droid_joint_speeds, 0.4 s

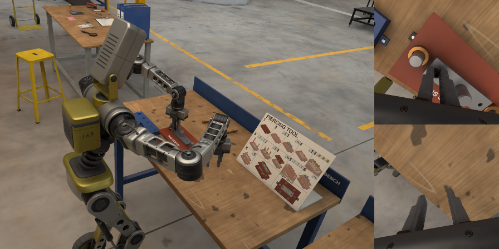R joints 115 77 -108 113 -83 94 -25, 374 -360 192, 0 0 -100, 87 -50 0, 35. L joints 102 19 -107 96 -82 77 101, 438 39 129, 4 1 -100, 45 -89 0, 11. Torso joints 413. Base. Camera -392 -1165 1032, 51 69 -51, 83 -55 10

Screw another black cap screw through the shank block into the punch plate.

[0.00, 0.00, 0.00, 0.00, 0.00, 0.00, 0.00, 0.68, -0.07, 0.08, 0.08, 0.03, -0.04, -0.02, -2.12, 1.00, 0.001, 0.000, 0.000, 0.000]
